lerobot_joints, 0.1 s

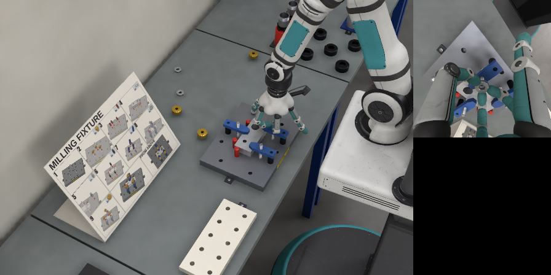R joints 9 20 142 0 18 -89, 380 -50 94, 0 0 -100, 16 99 0, 20, tips 0 -19 132, 95 -31 143, 11 14 132, -11 14 132, -90 -29 145. Torso joints 772. Base. Camera -4 1153 1497, 30 -58 -76, -90 -44 -2
{"j1.pos": 8.9, "j2.pos": 20.1, "j3.pos": 141.6, "j4.pos": -0.5, "j5.pos": 18.0, "j6.pos": -89.5, "grip.pos": 13, "thumb_x.pos": 0.0, "thumb_y.pos": -18.6, "thumb_z.pos": 131.9, "index_x.pos": 94.7, "index_y.pos": -30.6, "index_z.pos": 143.4, "middle_x.pos": 10.8, "middle_y.pos": 14.2, "middle_z.pos": 131.7, "ring_x.pos": -10.6, "ring_y.pos": 14.5, "ring_z.pos": 131.7, "little_x.pos": -89.5, "little_y.pos": -28.7, "little_z.pos": 145.5, "t1.pos": 771.8, "forward.pos": 0.0, "left.pos": 0.0, "turn_left.pos": 0.0}

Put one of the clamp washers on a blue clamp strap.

{"j1.pos": 9.0, "j2.pos": 20.9, "j3.pos": 141.4, "j4.pos": -0.5, "j5.pos": 17.4, "j6.pos": -89.6, "grip.pos": 4, "thumb_x.pos": 0.0, "thumb_y.pos": -13.5, "thumb_z.pos": 128.8, "index_x.pos": 99.6, "index_y.pos": -32.3, "index_z.pos": 139.3, "middle_x.pos": 7.7, "middle_y.pos": 10.5, "middle_z.pos": 128.9, "ring_x.pos": -7.7, "ring_y.pos": 9.7, "ring_z.pos": 128.1, "little_x.pos": -89.5, "little_y.pos": -28.6, "little_z.pos": 145.6, "t1.pos": 771.8, "forward.pos": 0.2, "left.pos": 0.0, "turn_left.pos": 0.0}
